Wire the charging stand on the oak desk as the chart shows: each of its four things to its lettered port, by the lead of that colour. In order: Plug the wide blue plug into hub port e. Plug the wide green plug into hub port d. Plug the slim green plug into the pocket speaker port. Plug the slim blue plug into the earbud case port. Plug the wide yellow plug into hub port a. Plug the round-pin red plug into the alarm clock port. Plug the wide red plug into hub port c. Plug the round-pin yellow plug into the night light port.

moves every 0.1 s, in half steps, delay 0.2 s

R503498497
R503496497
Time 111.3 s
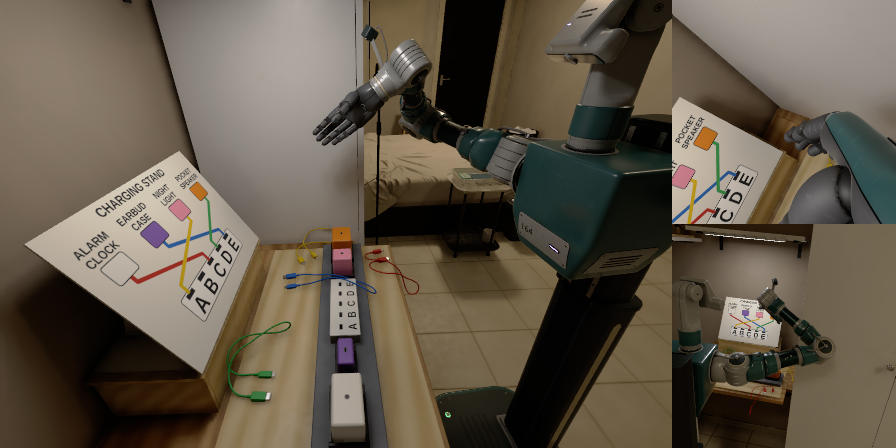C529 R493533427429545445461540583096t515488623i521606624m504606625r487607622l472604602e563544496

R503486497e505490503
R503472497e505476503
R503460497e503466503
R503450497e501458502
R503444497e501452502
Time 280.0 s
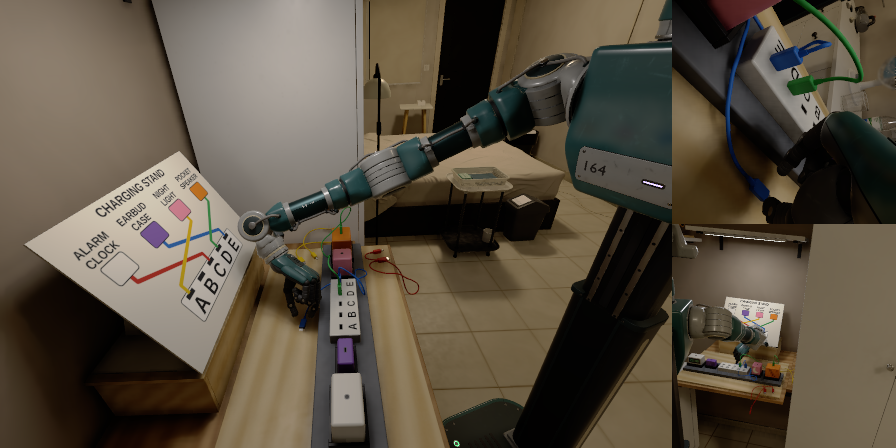C529 R473625377495590457599500488012t515528624i515566626m507544574r490540566l479539560e526558415

R503518500500504500500
R504522502
R504518499
R504512499
R506508498
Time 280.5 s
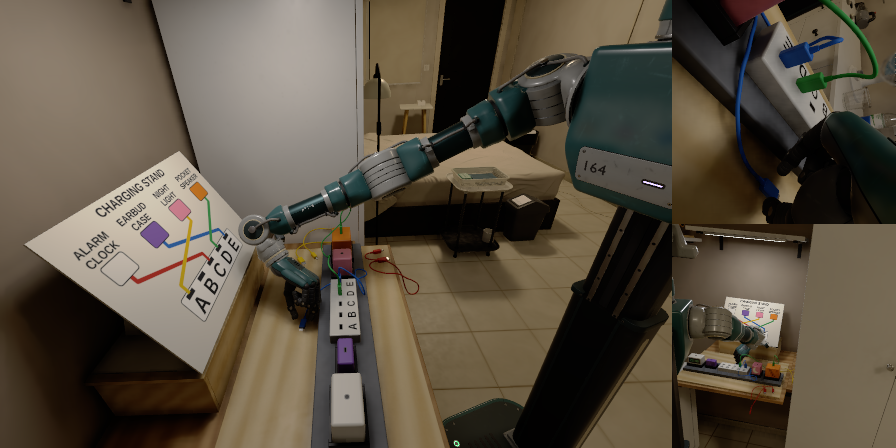C529 R473629378494590457599500487012t515528624i515566626m507544574r490540566l479539560e526558411

R507504499
R507504499
hold
hold
Rt501503500i501496500
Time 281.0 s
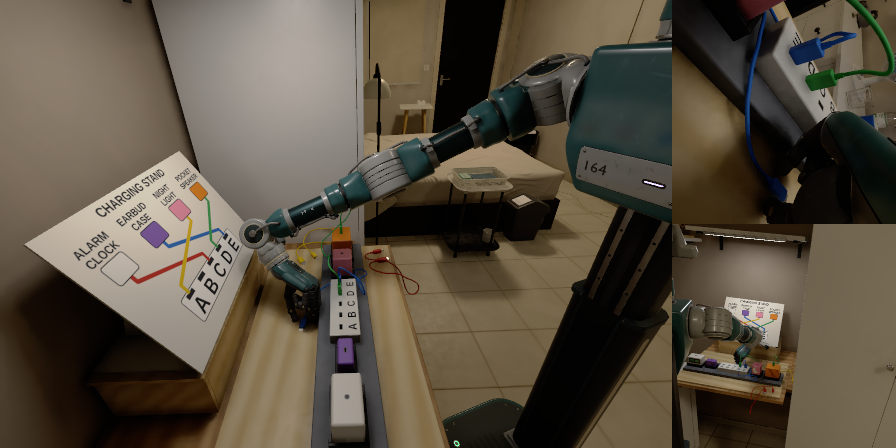C529 R473630378494590456599500486012t514528624i515566626m507544574r490540566l479539560e525558410

Rt501505500i501494500
hold
Rt501506500i501492500
Rt500505500i501492499
Rt500505500i501491499
Rt500505500i501489499
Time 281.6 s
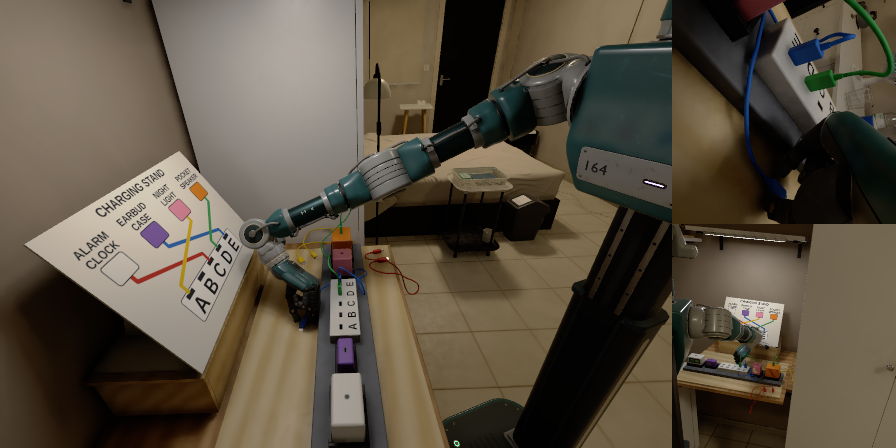C529 R473630378495590456599500487006t515533625i515563627m507544574r490540566l479539560e525558409

Rt500505500
Rt500502499
Rt501506498i502488496m500500499r500500499l500500499
Rt502510496i503484494m500500497r500500497l500500497
Rt502513495i503482493l501500497
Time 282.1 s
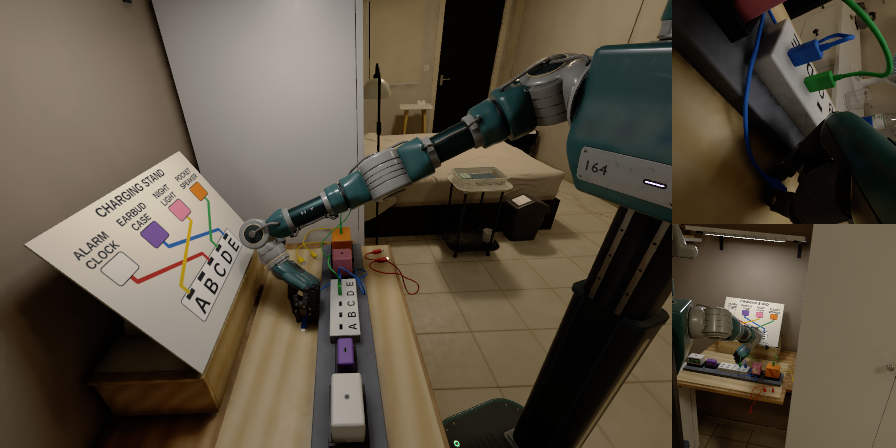C529 R473630378495590456599499487001t515536625i515560628m507544574r490540566l479539560e525558409

Rt501511496m500500497r500500497
Rt500511497i503481494m500500497r500500497l501501498
Rm500500497l500500498
Rt501511497m500500497r500500497l500500498
Rm500500497r500500497l500500498
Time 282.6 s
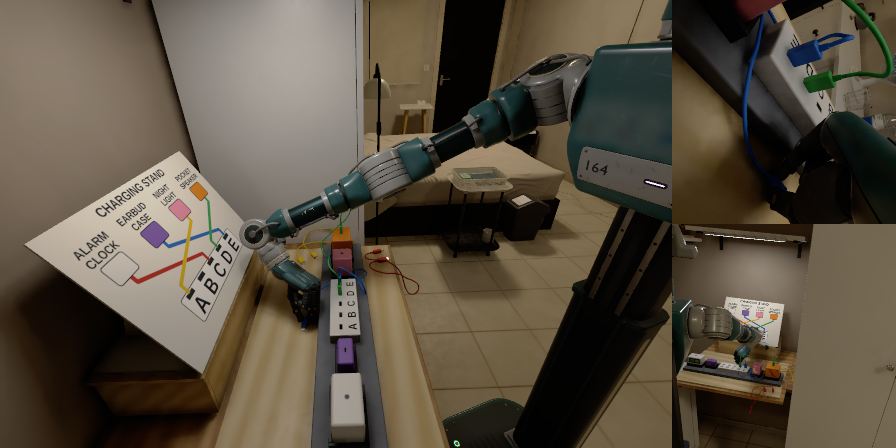C529 R474630378495590456599499487000t515538624i515561627m507544570r490540561l479540556e525558409

R502504499500502503500
R499504498497510500500t501508497i503483494m500500497r499501498l500501498
R496502495492520499500i503484495m500500497
R496504493484528500500t501507498
R498506494477534501500i502487496m500501498r500501499l500501499
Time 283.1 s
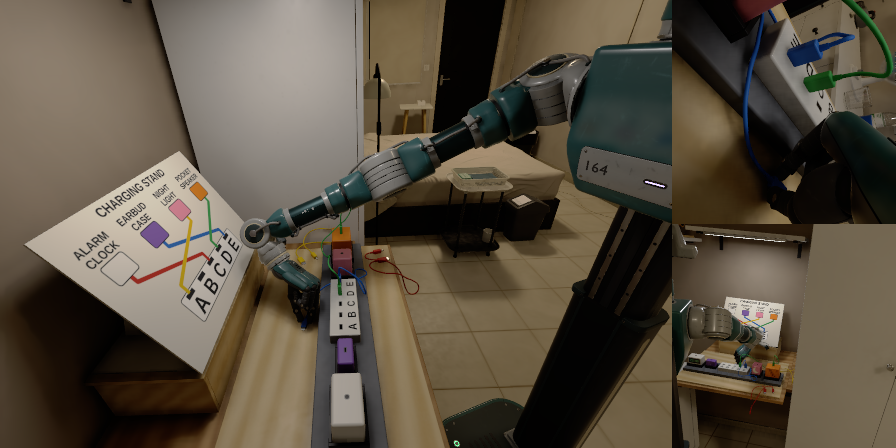C529 R473630378494589455599498483000t515537624i515560627m507544565r490541558l479540553e525558410

R498506494471538504500t500506498i502488496m500501500r500502499
R498506494467538505500t500506498m500500501r500502500l500501500
R499506493467534508500r500501501
R500506494471530509500i501488497
R502506496483518507500
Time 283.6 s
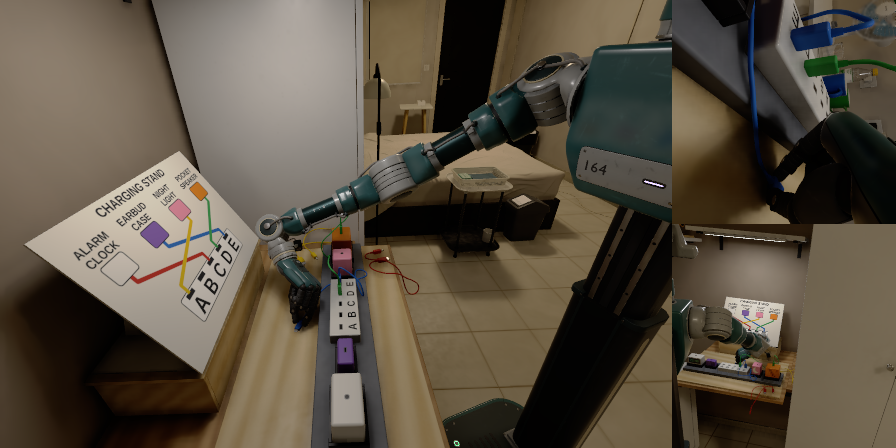C529 R471630376477577440590493456000t515537624i516559627m507545564r490543557l478541552e535568424

R503506497
Rt503508498m500500501l501499501
hold
hold
R503504497504500507500t504508498
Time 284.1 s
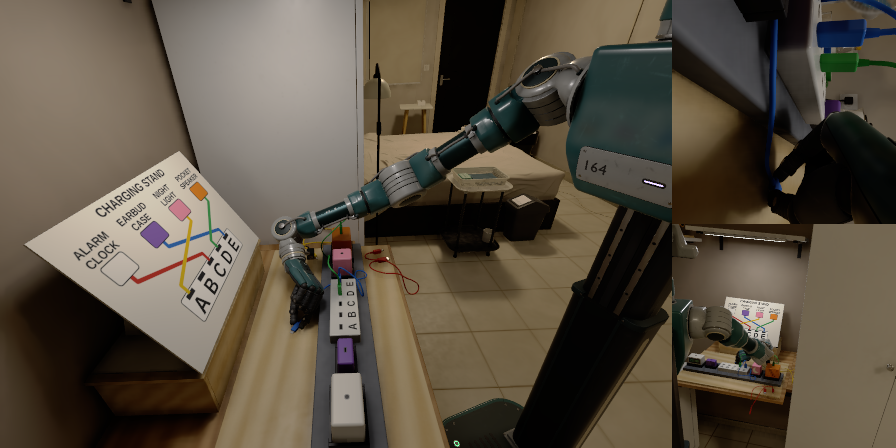C529 R470630375467569436585492448001t513536624i516559627m507544565r490543558l479541553e539571427

R505506496509500513500m500500499
R505506496508500512500l500501499
R503506497
R502506499
R502504499
R502502499e503506495
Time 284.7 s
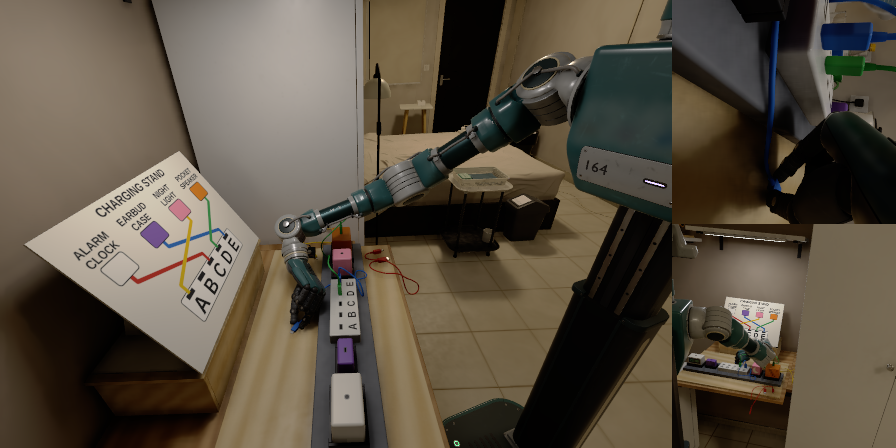C529 R470630375463569438586499448001t514535624i515559627m507545565r490543558l478542552e541572430

R502500499
hold
R502498499
R504496499
R504494499
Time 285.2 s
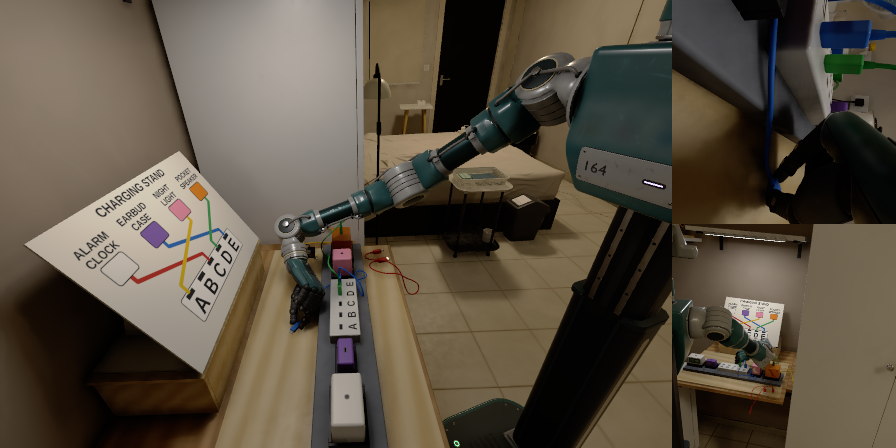C529 R470630375463569438585499448001t515536625i516559627m507545565r490543558l478542552e541572430

hold
Rt502507498i501492497m500500501l500499501
Rt501506499i501493498m500500502r500499501
Rr500499502l501499502
Rt501507498m500499502
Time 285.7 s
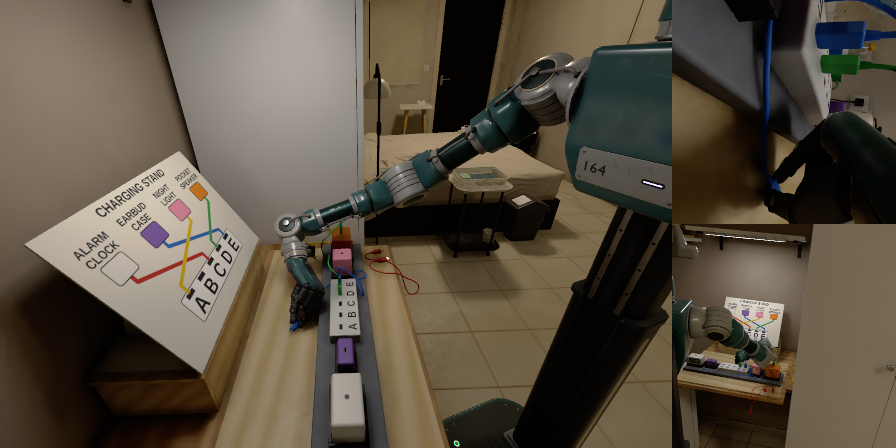C529 R470629375463569438585499448002t516534625i516558627m507545565r490542558l478541553e542572431

R503502497499500498500t501508498
R503506497496500495500
R503508497498500494500
R504510499499500496500
hold
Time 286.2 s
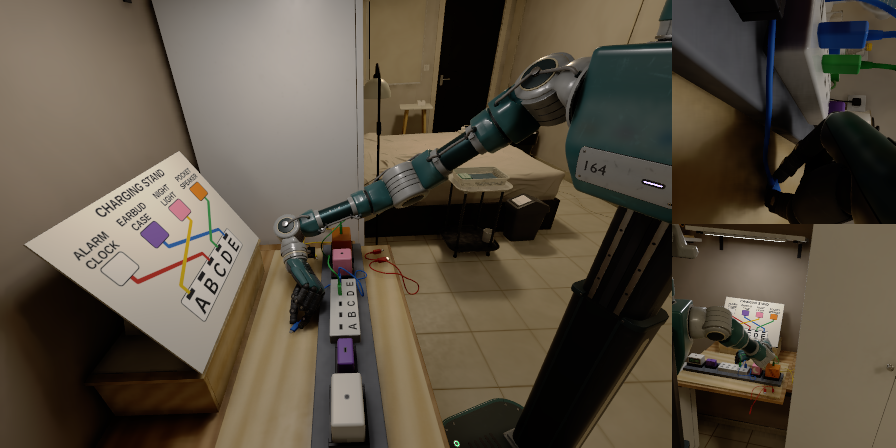C529 R470630375465569437585496448001t515535625i516558627m507544567r490542560l479540554e541572429

R505506496
R505504496501500502500
R506502495503500503500t504508498i501491497
R507502496505500506500t504509497i501490497m500501499r500500499
R507500496507500508500l500500499
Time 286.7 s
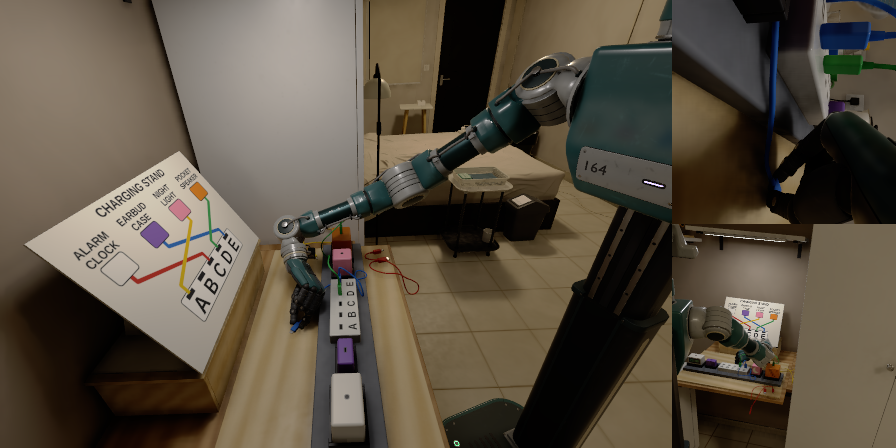C529 R470630375464569437585497448001t514535625i516558627m507544567r490542560l479540554e541572429

R507498496i501491497m500500498
R506498498503500503500
R506494498
R506492498t502508498i501493498
Rt502507498m499500501l500500501
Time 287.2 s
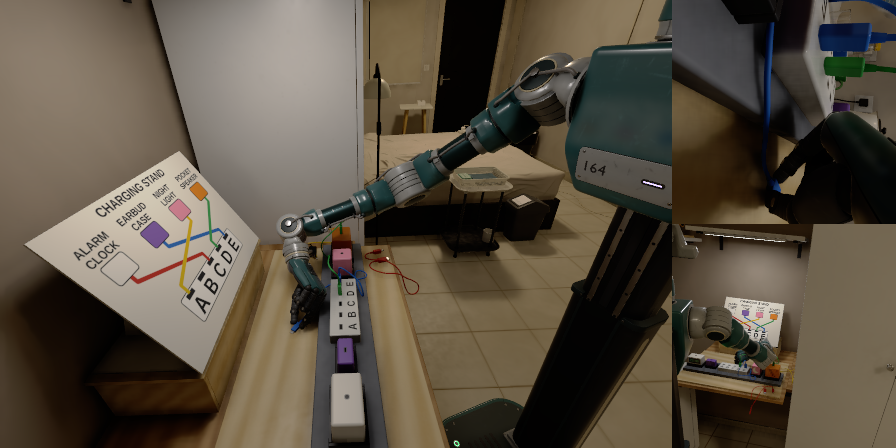C529 R471630375462570440585502448001t516534625i516558626m507544565r490542559l479540553e543573432

Rm499500502r500500501
R502498499t500505499i501493498
hold
hold
R503504500499500496500
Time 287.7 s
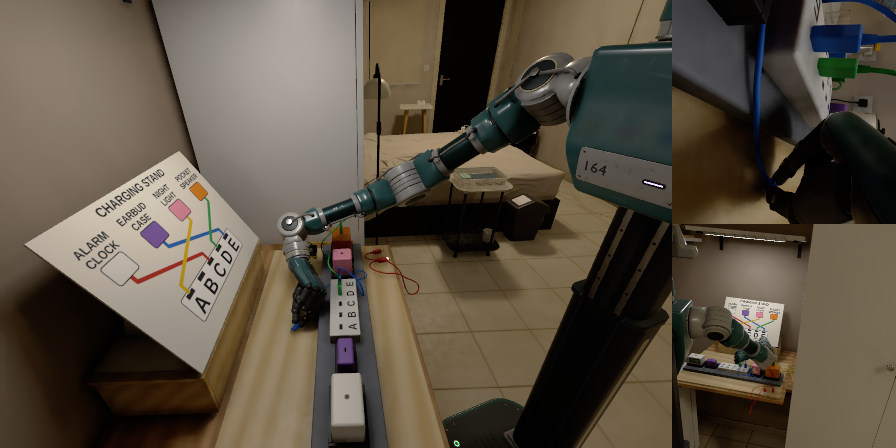C529 R471629375461570439585502448000t515538624i516554626m506544567r490542560l478540554e543573433

R500506500496500490500
R500508500499502490500
R498508501503504495500
R495508507509510495500m500500501
R491506514512516492500i501494498r500500501l501500501
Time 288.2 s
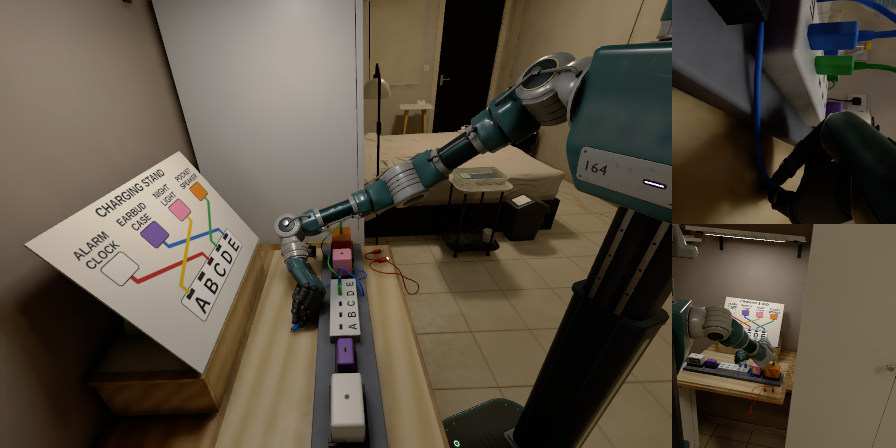C529 R471629375465571439585497447000t513539624i516556626m506544567r490542560l478540554e541572430

R485504519515522490500
R481504524518526487500
R481504524519526486500
R481504524519526486500
R484504522515522487500
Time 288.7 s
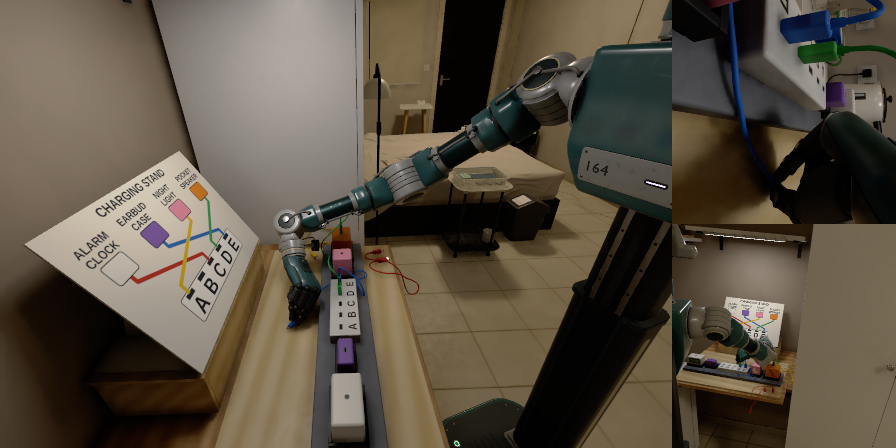C529 R467629379463581454574496433000t513541623i515560627m506544568r490542561l479540555e541571433

R487504519511516491500
R492504512506510495500
Rt502500500m500500501
hold
hold
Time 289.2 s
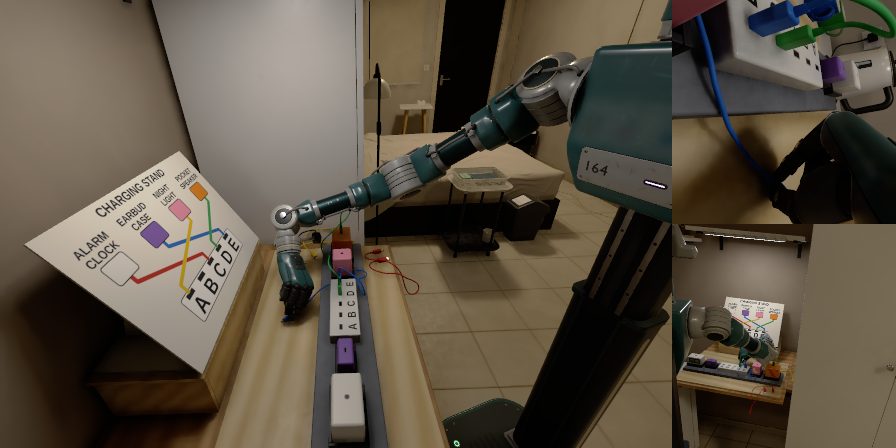C529 R465629382464586464565495424000t514540623i515559627m506544569r490542561l479540555e540569433

R503502503t501499500i501492498r500499501l500500501
R503500500t501494501i500498499m500500502r500500502l500500502
R503498500t501489501i500505499r500498503
R503494500t501488501i499509499m500500502r500499503l500500502
R503486500501500502500t501491500i499509499m500500502r500499503
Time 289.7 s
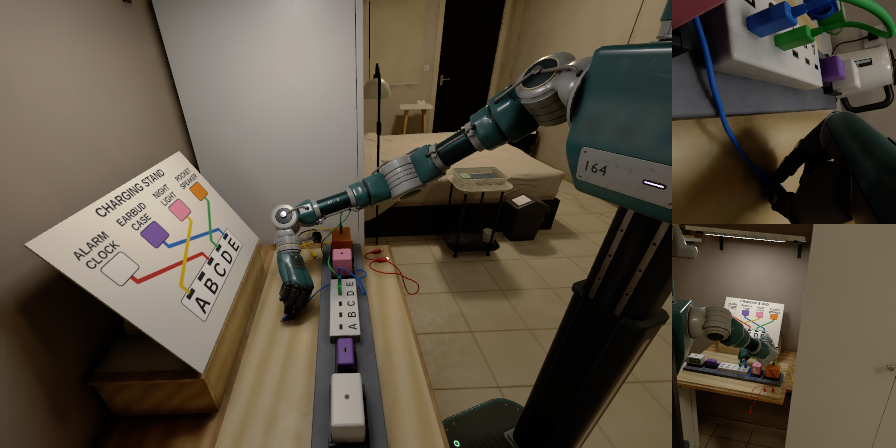C529 R465629382464586465565496424002t514535624i516559626m506544571r490541563l479540557e540569434

R503476497i500505500m500500502l500500502
R503470497t500499500m500500502
R503468497l500499501
R502476499
Ri499499500
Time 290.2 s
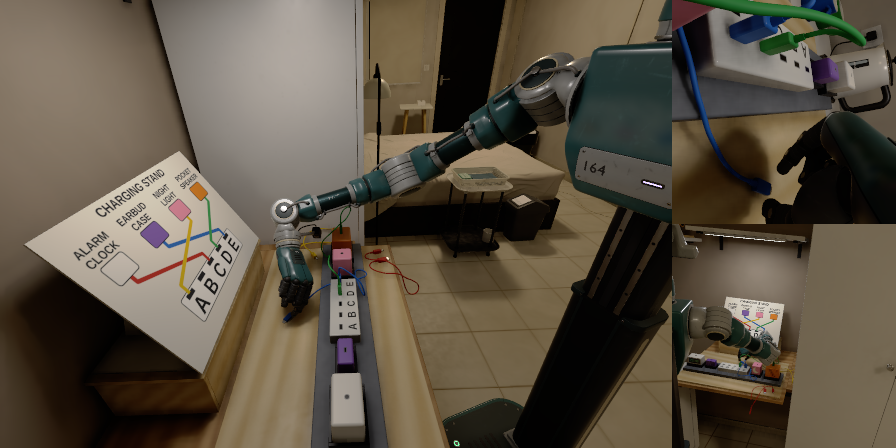C529 R465624382464587465565497424014t515526624i516568626m506544574r490540566l479540559e541568436

hold
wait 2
Rt500496501i500506501
Rt500484502i499518502
Rt500471501i500530500
Rt501468498i501529497
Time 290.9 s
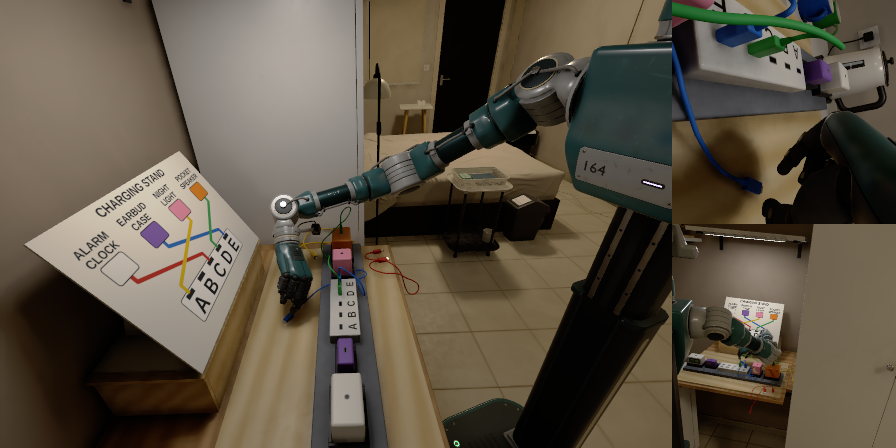C529 R465623382464586465565497424018t515524625i515570626m506544574r490540566l478539559e541568437

Rt500476496i501520496
Rt500488497
hold
hold
hold
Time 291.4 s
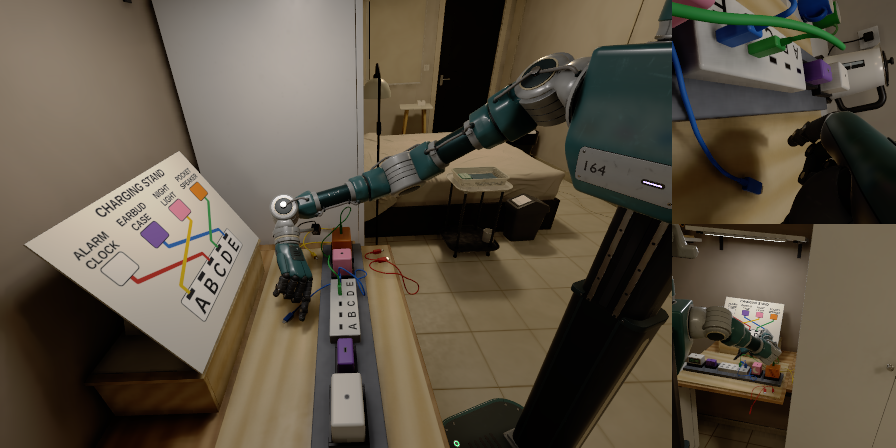C529 R465623382464586465565497424072t515488623i515605624m506544574r490540566l478539559e541568437

hold
R504498499
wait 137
Rt500510502i500490502
R502500499500498500500t500515501i500484501
R502502499498496501500t500515499i500485497
R502502496498494504500t500510495i500489491
R503504497497492505500t500509489i500489484
R503506497497492505500t501511484i501489486
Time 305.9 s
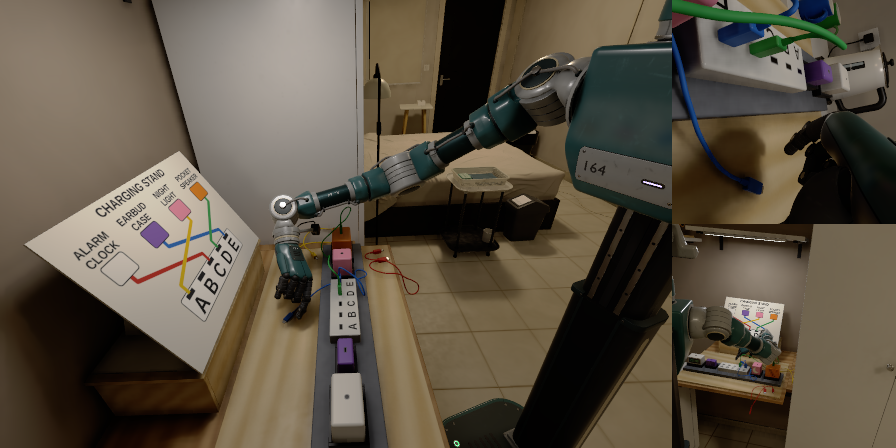C529 R465623382464586464566496425047t515504624i515588623m506544574r490540566l478539559e540568436

R502506496495492504500t501510487i501490492
R500506494495490504500t501511493i501490498
R500506494497488505500t501510498i501495500
R502506496495488507500t501504499i501495500
R502508496495488507500i500497500
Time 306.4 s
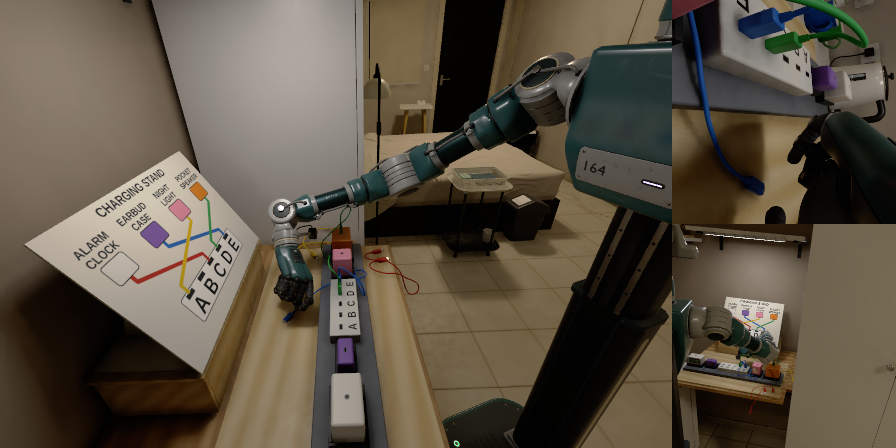C529 R464625381463583458572497431022t516520607i517571608m506544574r490540566l478539559e539568433

R500508497497490505500t500500499i500497500
R500506497497490505500t500502500
R502506496497490505500t500504500
R502506496497490505500t500501500i500498499
R502506496497490505500t500501500m500500498r500501498l501500499
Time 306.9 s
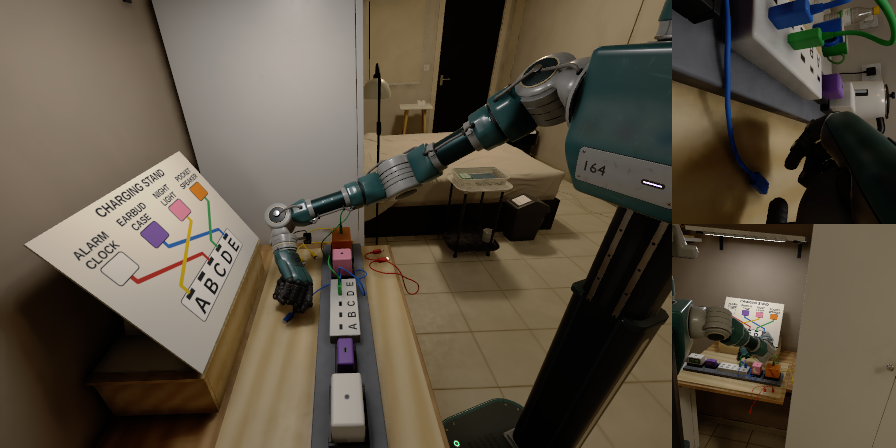C529 R464627380464580452579498438016t517524606i517567608m506544574r490540566l478539559e537567429

R502504499497492505500t500499500i500499500m500499500r500501500l501500500
R503502497498494504500t500502500i500499500m500500499r500500499l500500499
R503502497498496501500i500501500m500500502r500500501l500500501
R503500497498496501500m500500501
hold
